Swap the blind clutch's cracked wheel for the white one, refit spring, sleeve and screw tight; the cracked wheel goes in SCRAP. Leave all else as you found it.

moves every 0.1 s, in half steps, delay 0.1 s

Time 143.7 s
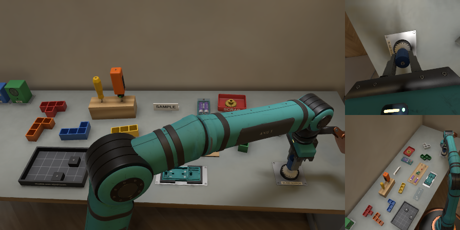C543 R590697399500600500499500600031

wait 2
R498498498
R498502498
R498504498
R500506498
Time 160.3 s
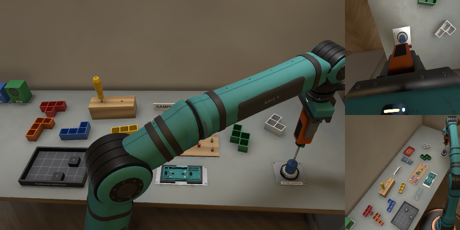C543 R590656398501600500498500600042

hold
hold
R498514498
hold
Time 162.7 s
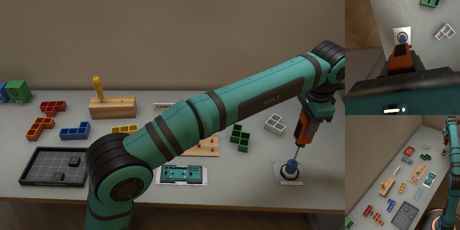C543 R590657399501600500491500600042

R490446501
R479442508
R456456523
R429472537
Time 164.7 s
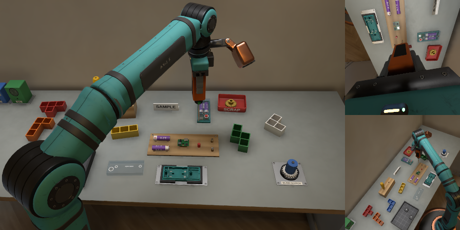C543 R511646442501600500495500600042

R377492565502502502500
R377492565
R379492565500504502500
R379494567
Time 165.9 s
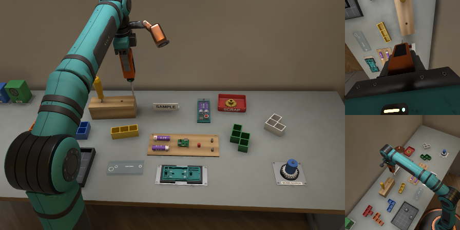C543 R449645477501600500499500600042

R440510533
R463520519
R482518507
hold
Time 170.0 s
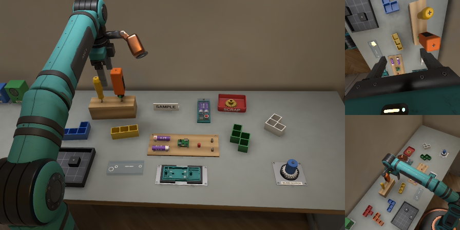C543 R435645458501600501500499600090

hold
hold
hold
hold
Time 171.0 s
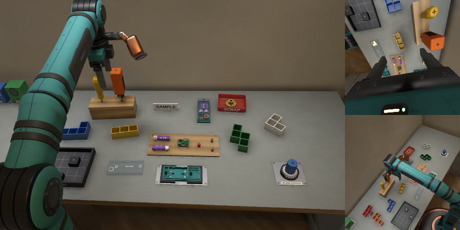C543 R434644456501600500500500600090

done
